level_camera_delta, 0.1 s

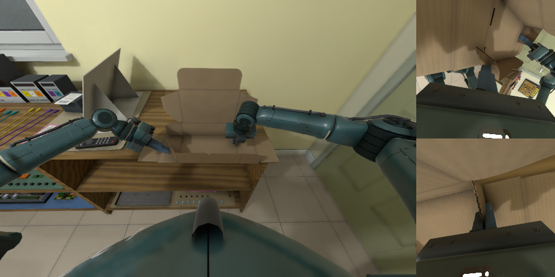R 122 445 430, -1 94 34, 100 1 0, 2. L -162 401 342, 74 67 1, 67 -74 2, 0. Base. Head 0 45. Camera 1262, 0 71 71, 100 0 0

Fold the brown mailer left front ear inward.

R500516499500499499498 L530502517500495500500 B500500500
